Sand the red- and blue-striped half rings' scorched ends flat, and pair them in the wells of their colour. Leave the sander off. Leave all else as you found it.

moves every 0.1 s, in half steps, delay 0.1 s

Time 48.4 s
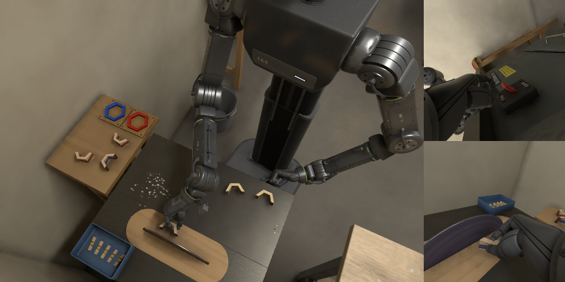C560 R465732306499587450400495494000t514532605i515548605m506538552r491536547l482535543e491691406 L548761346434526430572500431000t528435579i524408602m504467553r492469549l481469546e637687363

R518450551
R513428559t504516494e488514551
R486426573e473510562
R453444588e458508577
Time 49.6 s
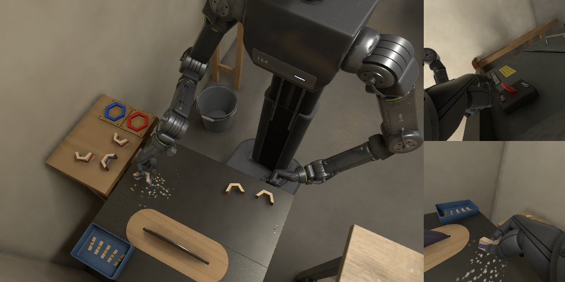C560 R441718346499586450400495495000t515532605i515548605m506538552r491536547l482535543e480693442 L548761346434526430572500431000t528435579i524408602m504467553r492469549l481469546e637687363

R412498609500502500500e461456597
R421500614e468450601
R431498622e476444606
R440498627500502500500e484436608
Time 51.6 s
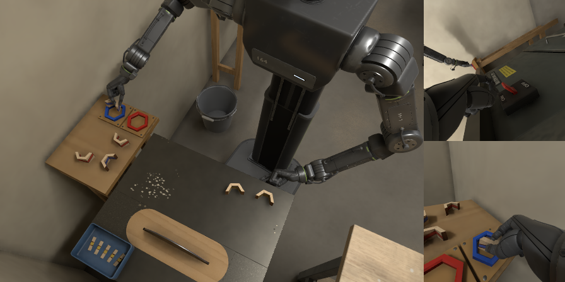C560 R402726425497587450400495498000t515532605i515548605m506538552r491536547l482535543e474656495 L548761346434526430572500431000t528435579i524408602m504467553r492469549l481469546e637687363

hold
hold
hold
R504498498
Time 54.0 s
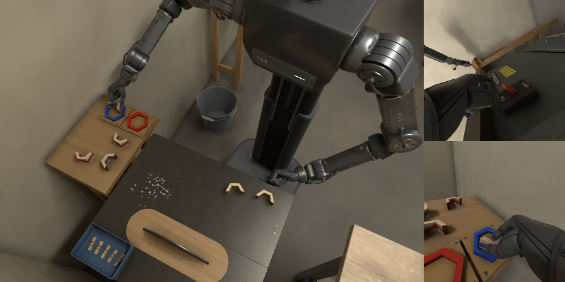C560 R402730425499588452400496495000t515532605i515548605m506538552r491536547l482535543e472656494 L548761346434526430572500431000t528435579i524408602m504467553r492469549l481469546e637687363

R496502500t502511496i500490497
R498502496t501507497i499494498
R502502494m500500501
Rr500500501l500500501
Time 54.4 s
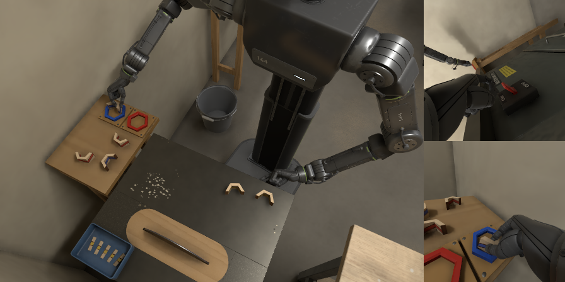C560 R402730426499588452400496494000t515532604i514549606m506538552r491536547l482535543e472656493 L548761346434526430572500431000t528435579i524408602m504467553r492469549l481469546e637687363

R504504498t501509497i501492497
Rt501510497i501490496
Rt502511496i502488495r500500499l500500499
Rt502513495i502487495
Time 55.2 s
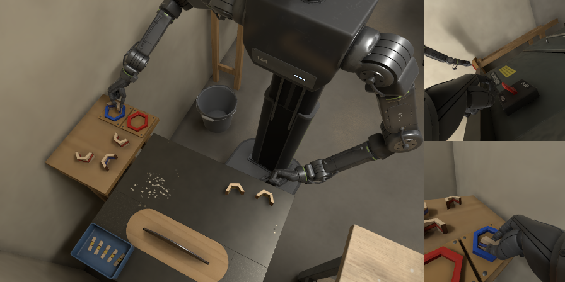C560 R402731426499588452400496494000t514533604i514549605m506538553r492536547l482535543e472657493 L548761346434526430572500431000t528435579i524408602m504467553r492469549l481469546e637687363

hold
hold
hold
R502494498
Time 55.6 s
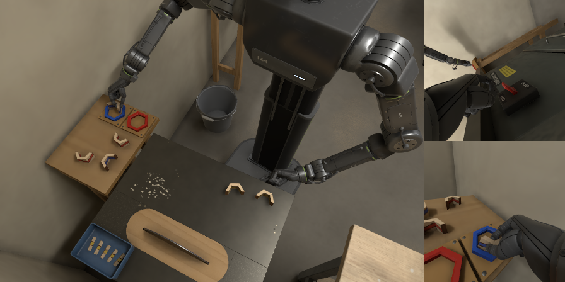C560 R402731426499588452400496495000t515533604i516549605m506538552r492536547l482535543e472657493 L548761347434526430572500431000t528435579i524408602m504467553r492469549l481469546e637687363

R502488498
R502482498
R502480498t500509497i499488496
R500484500t500505498i498492497
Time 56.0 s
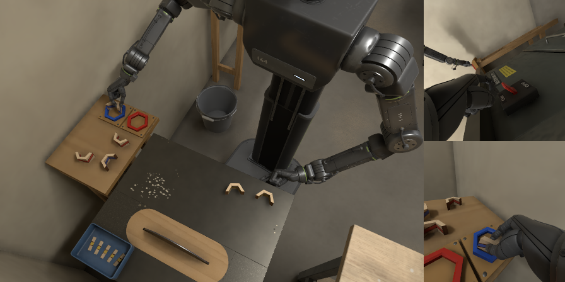C560 R402729425499588452400496494000t515533604i516549605m506538552r492536547l482535543e472656494 L548761346434526430573500431000t528435579i524408602m504467553r492469549l481469546e637687363

Rm500500501l500500501
Ri500493497r500500501
Rt501507498i501494498m500499502
hold
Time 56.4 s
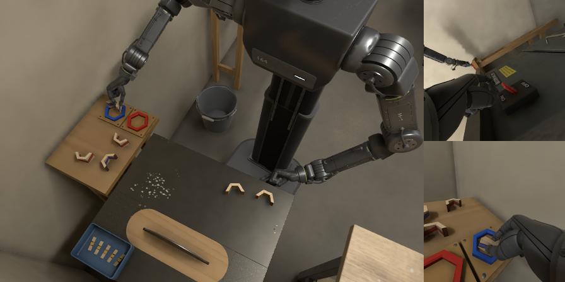C560 R402728426499588452400496494000t514531604i513548605m506538553r492536548l481535543e472654494 L548761346434526430572500431000t528435579i524408602m504467553r492469549l481469546e637687363

hold
hold
Rt499506499i501492498
hold
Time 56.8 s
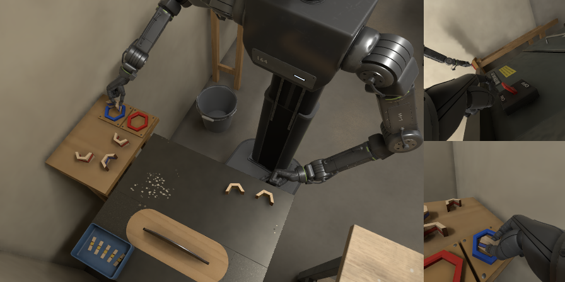C560 R402728426499588452400496494000t515532604i513549605m506537554r492536548l481535544e472654494 L548761346434526430572500431000t528435579i524408602m504467553r492469549l481469546e637687363

hold
R502502498505486508500
R504506496509476515500t500508497
R504508500509476515500
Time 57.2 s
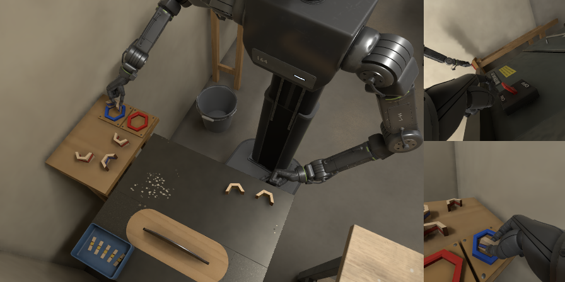C560 R402728426499589453401495491000t514531605i513548606m506537554r492536548l481535544e472654494 L548761346434526430572500431000t528435579i524408602m504467553r492469549l481469546e637687363

R504506502
R500504502
R498502500
R498502494
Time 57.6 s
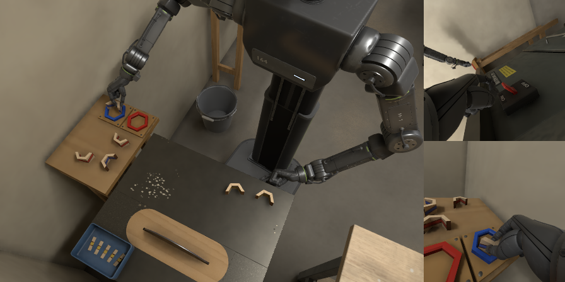C560 R402729426498590456402490482000t513532604i513549606m506537554r492536548l481535544e471654494 L548761346434526430572500431000t528435579i524408602m504467553r492469549l481469546e637687363

R501502492
R506502494
R508502497
R506502504
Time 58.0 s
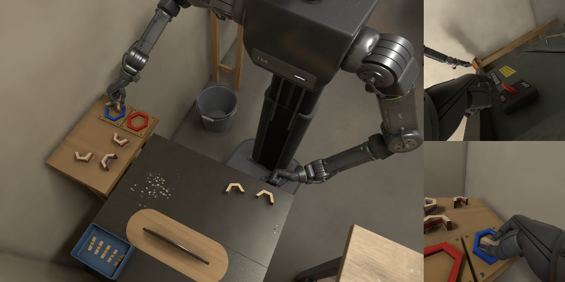C560 R402730425498590456402490482000t513531604i513548606m506537554r492536548l481535544e471654493 L548761346434526430572500431000t528435579i524408602m504467553r492469549l481469546e637687363

R502500506
R498500504
R496500500
R498502496
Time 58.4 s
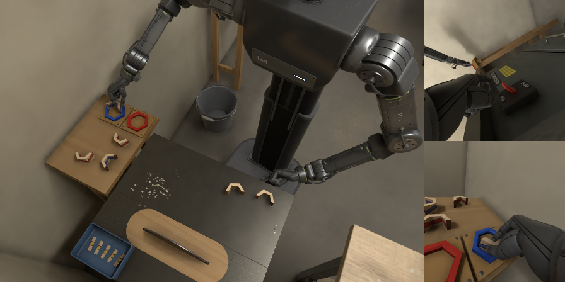C560 R402730426498590456402490482000t513531605i513548606m506537554r492536548l481535544e471655494 L548761346434526430572500431000t528435579i524408602m504467553r492469549l481469546e637687363

R500502494
R502504496t500509497i501492497l501500500
R502504500t500511496i502490496m500501499
Rt500513496i502489496r500500499
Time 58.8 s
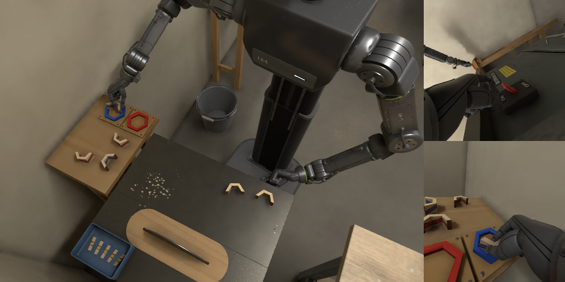C560 R402730425498590456402490482000t513531605i513548605m506537554r492536548l482535544e471655493 L548761346434526430572500431000t528435579i524408602m504467553r492469549l481469546e637687363

Rl500500499
hold
Rm500500499r500501499
hold
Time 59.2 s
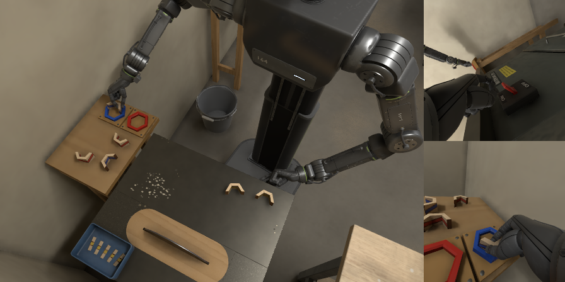C560 R402731425498590456402490482000t513531605i514547605m506538553r492536547l482535543e471655493 L548761346434526430572500431000t528435579i524408602m504467553r492469549l481469546e637687363

hold
hold
hold
hold
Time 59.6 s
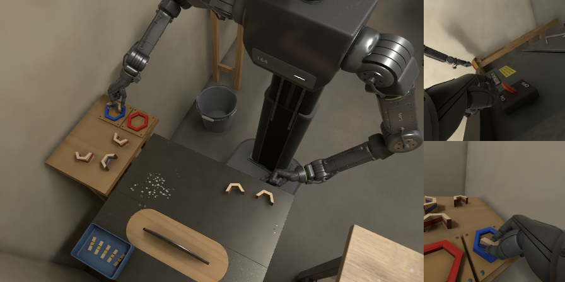C560 R402731425498590456402490482000t513531605i514547605m506538553r492536547l482535543e471655493 L548761346434526430572500431000t528435579i524408602m504467553r492469549l481469546e637687363

R502492500
R502486500
R502482500
R502482498
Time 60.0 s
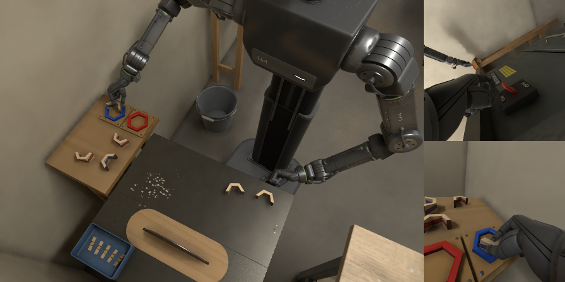C560 R402730425498590456402490483000t513531605i514548605m506538553r492536547l482535543e471655494 L548761346434526430572500431000t528435579i524408602m504467553r492469549l481469546e637687363

R504486500
hold
hold
hold
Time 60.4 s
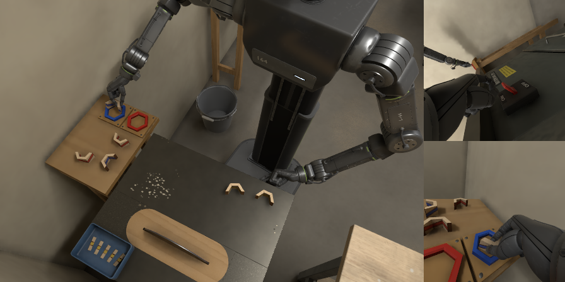C560 R402728425498590456402490482000t513531605i514548605m506538553r492536547l482535543e471653494 L548761346434526430572500431000t528435579i524408602m504467553r492469549l481469546e637687363

hold
hold
hold
hold
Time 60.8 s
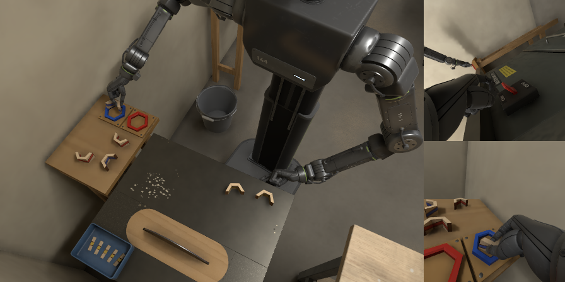C560 R402728425498590456402490482000t513531605i514548605m506538553r492536547l482535543e471653495 L548761346434526430572500431000t528435579i524408602m504467553r492469549l481469546e637687363

hold
R500502498497512488500e484488495
R498504498496524476500
R500506502496524476500
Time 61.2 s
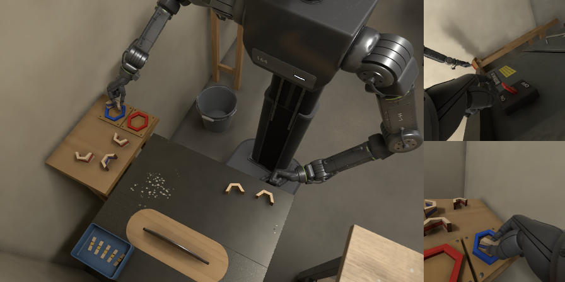C560 R402728425500590456401492485000t513531605i514548605m506538553r492536547l482535543e471653494 L548761346434526430572500431000t528435579i524408602m504467553r492469549l481469546e637687363

R502504504
R500504502
R496502500
R498500494
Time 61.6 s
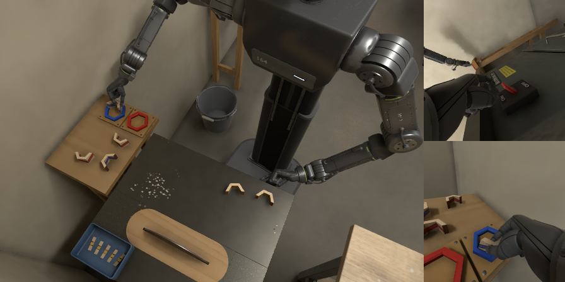C560 R402729426503589454400501494000t513531605i514548605m506538553r492536547l482535543e468651494 L548761346434526430572500431000t528435579i524408602m504467553r492469549l481469546e637687363

R501502492
R506502494
R508500497
R506500504
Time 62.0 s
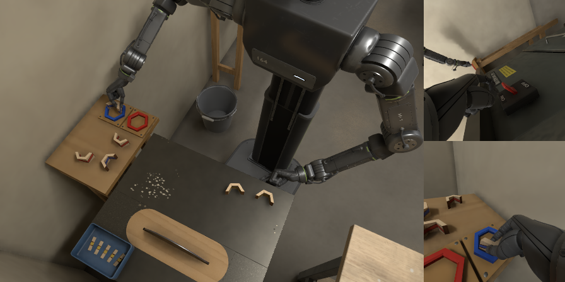C560 R402729425503589454400501494000t513531605i514548605m506538553r492536547l482535543e467651493 L548761346434526430572500431000t528435579i524408602m504467553r492469549l481469546e637687363

R504502506t502514495i502487495
R498502504
R496502500
R498500496
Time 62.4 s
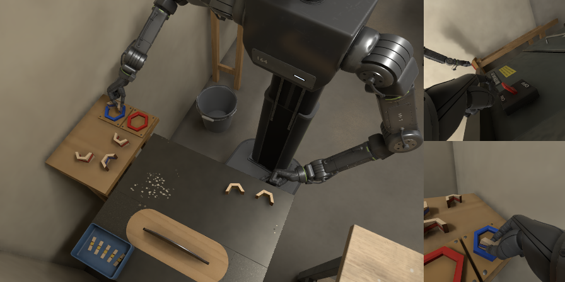C560 R402730425503589454400501494000t513531605i513548605m506538553r492536547l482535543e468652493 L548761346434526430572500431000t528435579i524408602m504467553r492469549l481469546e637687363

R502500494
R504502496
R504504498
Rt502516494i503485493
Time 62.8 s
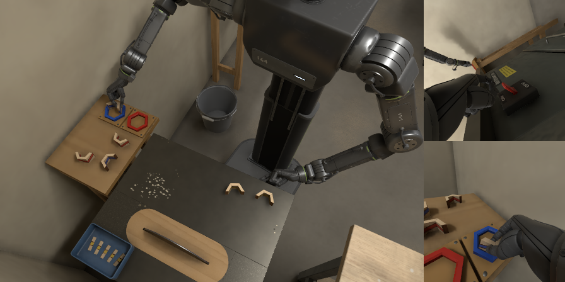C560 R402730425503589454400501494000t513532605i513548605m506538553r492536547l482535543e468652493 L548761346434526430572500431000t528435579i524408602m504467553r492469549l481469546e637687363

hold
R504502498
Rt502515494
hold
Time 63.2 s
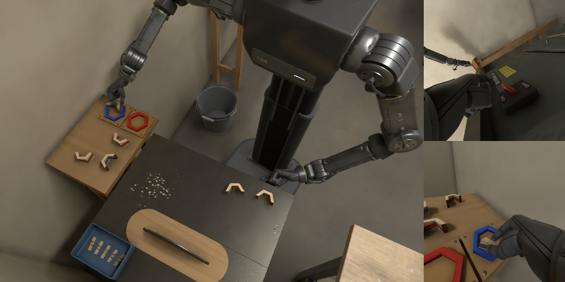C560 R402730425503589454400501494000t513532604i514548605m506538553r492536547l482535543e468652493 L548761346434526430572500431000t528435579i524408602m504467553r492469549l481469546e637687363

hold
hold
hold
hold
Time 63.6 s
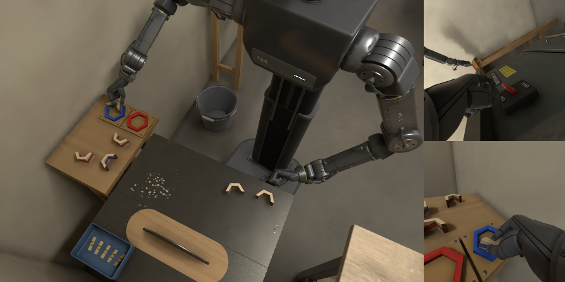C560 R402730425503589454400501494000t513533604i515548605m506538553r492536547l482535543e468652493 L548761346434526430572500431000t528435579i524408602m504467553r492469549l481469546e637687363

R502494498
R502488498
R502482498
R500480498
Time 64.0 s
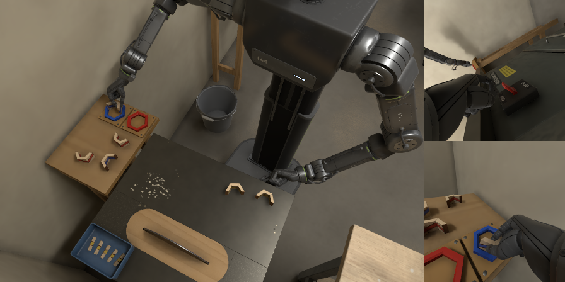C560 R402729425503589454400501494000t513532604i515548605m506538553r492536547l482535543e468652493 L548761346434526430573500431000t528435579i524408602m504467553r492469549l481469546e637687363

R502486500
hold
hold
hold
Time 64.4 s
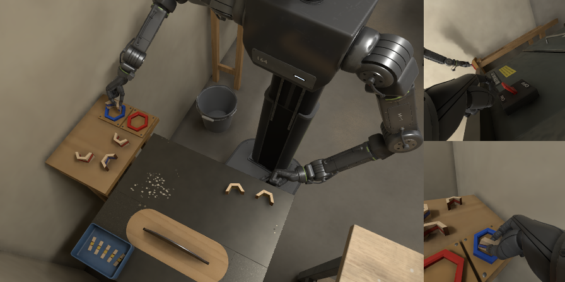C560 R402727425503589454400501494000t513532604i515548605m506538553r492536547l482535543e468650494 L548761346434526430572500431000t528435579i524408602m504467553r492469549l481469546e637687363

hold
hold
hold
hold
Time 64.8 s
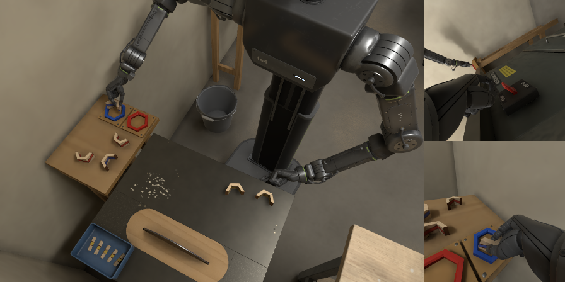C560 R402727425503589454400501494000t513532604i515548605m506538553r492536547l482535543e468650494 L548761346434526430572500431000t528435579i524408602m504467553r492469549l481469546e637687363

R502502500498502500500t503514495
R504506500498506502500
R506508502
R506506504
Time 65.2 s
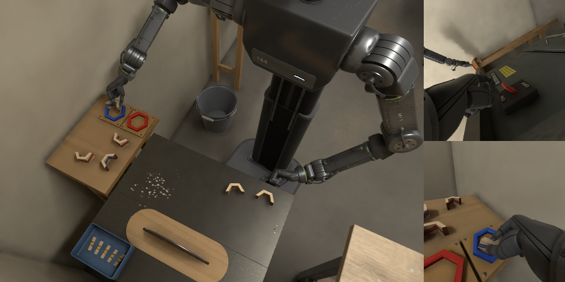C560 R402728425502588453400500496000t514532604i515548605m506538553r492536547l482535543e468651494 L548761346434526430572500431000t528435579i524408602m504467553r492469549l481469546e637687363

R500504504
R496502500
R496502494
R499502490
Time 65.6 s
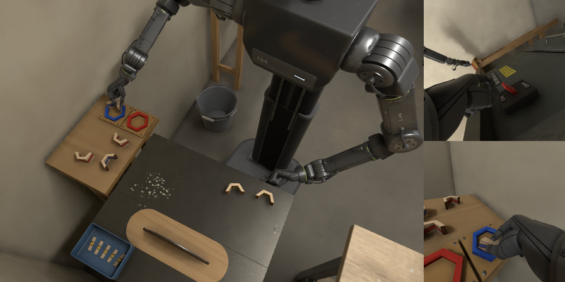C560 R402729426502588453400500497000t514532604i515548605m506538553r492536547l482535543e470653494 L548761346434526430572500431000t528435579i524408602m504467553r492469549l481469546e637687363

R506502494
R510502499t502513495i501487495
R508500503t501508497i500492497
R504500506t501506498i500493498m500500501
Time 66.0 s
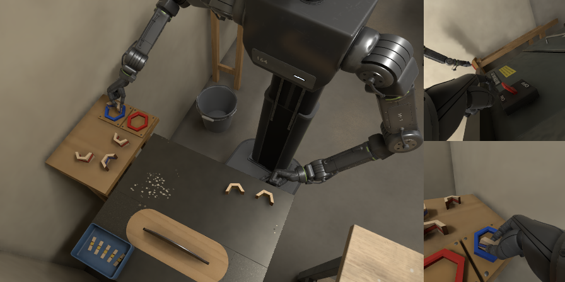C560 R402730425501588453400500497000t514532604i514548605m506538553r492536547l482535543e470654493 L548761346434526430572500431000t528435579i524408602m504467553r492469549l481469546e637687363

R498502504r500499501l500500501
R496502500t502507498i501493498
R498502496
R502500494
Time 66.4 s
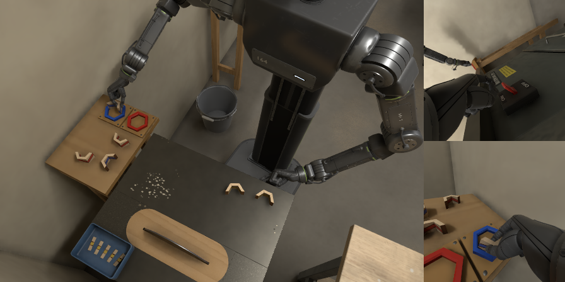C560 R402730425502588453400500497000t514531605i513549605m506538553r492536548l481535543e470654493 L548761346434526430572500431000t528435579i524408602m504467553r492469549l481469546e637687363

R504502496
R504504500t501508498i501492497m500499501
Rt501509497i501490496
Rt502511497i502489496m499500500
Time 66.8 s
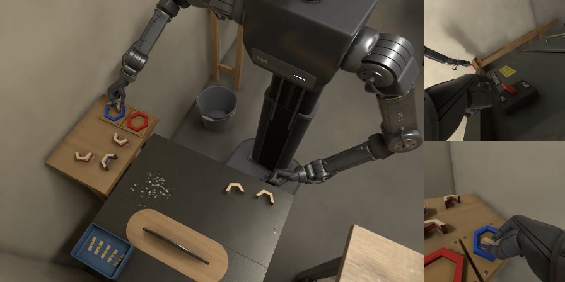C560 R402730425501588453400500497000t513532605i513549605m506537554r492536548l481535544e470654493 L548761346434526430572500431000t528435579i524408602m504467553r492469549l481469546e637687363

Rt502512496i502487496r500501499l501500499
Rt502514495i502486495m500501499
Rt502515494i503484493
Ri503484493
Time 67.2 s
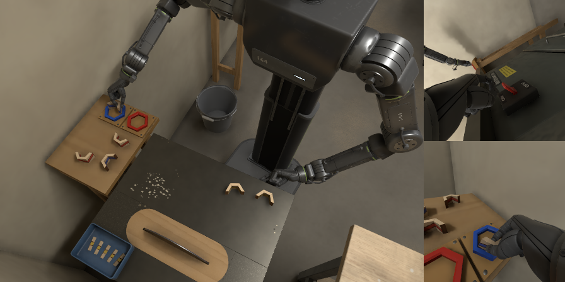C560 R402731426501588453400500497000t513532605i513548605m505538553r492536547l482535543e470654493 L548761346434526430572500431000t528435579i524408602m504467553r492469549l481469546e637687363

hold
hold
hold
hold
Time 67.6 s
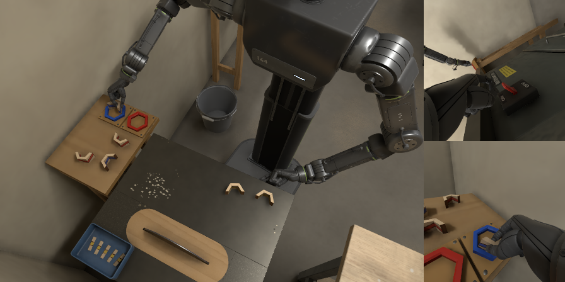C560 R402731426501588453400500497000t513532604i513548605m506538553r492536547l482535543e470655493 L548761346434526430572500431000t528435579i524408602m504467553r492469549l481469546e637687363

hold
R502492498
R502486498
R502482498
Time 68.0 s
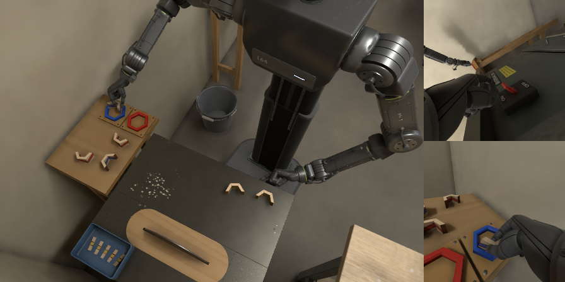C560 R402730425501588453400500497000t513532604i513548605m506538553r492536547l482535543e470654493 L548761346434526430572500431000t528435579i524408602m504467553r492469549l481469546e637687363

R502480500
hold
hold
hold
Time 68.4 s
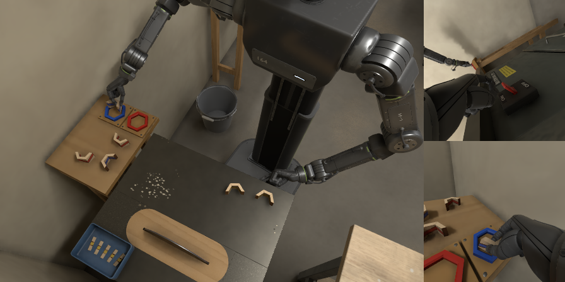C560 R402728425502588453400500497000t514532604i513548605m506538553r492536547l482535543e470653494 L548761346434526430572500431000t528435579i524408602m504467553r492469549l481469546e637687363

hold
hold
hold
hold
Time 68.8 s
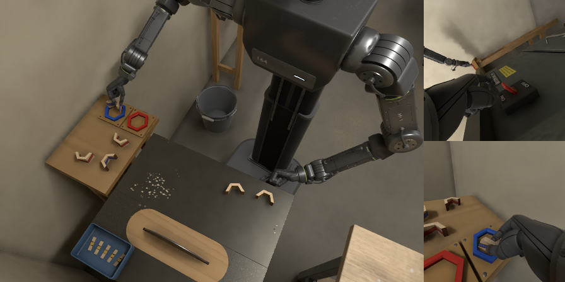C560 R402728425502588453400500497000t514532604i513548605m506538553r492536547l482535543e470652494 L548761346434526430572500431000t528435579i524408602m504467553r492469549l481469546e637687363

hold
R500502498504492502500
R500506498508486503500
R502508502
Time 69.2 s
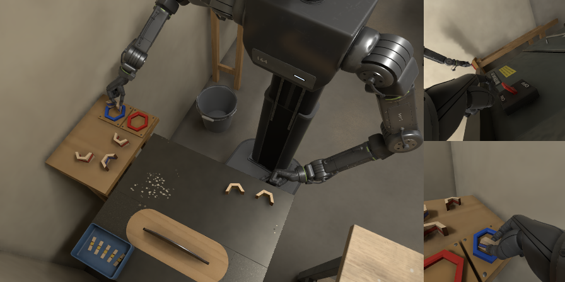C560 R402728425502589454400500495000t514532604i514548605m506538553r492536547l482535543e470652494 L548761346434526430572500431000t528435579i524408602m504467553r492469549l481469546e637687363

R502506504
R500504502502498502500
R496502498
R498500494
